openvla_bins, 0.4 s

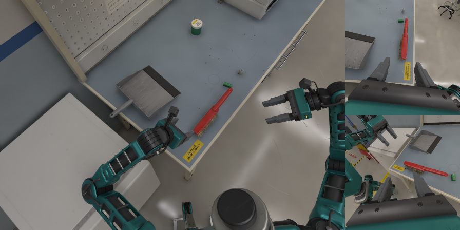R 339 -10 777, -81 26 52, 3 -87 49, 58. L 36 48 809, 48 -13 87, 72 62 -31, 66. Camera 973, -1 -40 -92

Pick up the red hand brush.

126 113 156 141 141 118 157 178 111 176 112 105 129 179
